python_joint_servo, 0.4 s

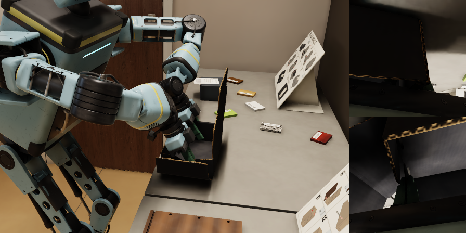R joints 119 26 -116 113 -130 65 -85, 512 -85 46, 49 6 -87, -12 99 0, 2. L joints 117 31 -122 123 -139 79 -70, 470 158 25, 53 14 -84, -9 99 11, 31. Torso joints 417. Base. Camera 762 -1033 669, -28 86 -43, 95 32 1
right.servo_j([2.074, 0.461, -2.028, 1.979, -2.274, 1.132, -1.486])
right.gripper.move(0.002)
left.servo_j([2.043, 0.548, -2.121, 2.152, -2.419, 1.371, -1.230])
left.gripper.move(0.031)
torso.move(0.417)
base.move(0.000, 0.000, 0.000)

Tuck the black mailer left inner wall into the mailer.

right.servo_j([2.072, 0.461, -2.028, 1.970, -2.261, 1.129, -1.492])
right.gripper.move(0.000)
left.servo_j([2.037, 0.602, -2.105, 2.195, -2.498, 1.328, -1.176])
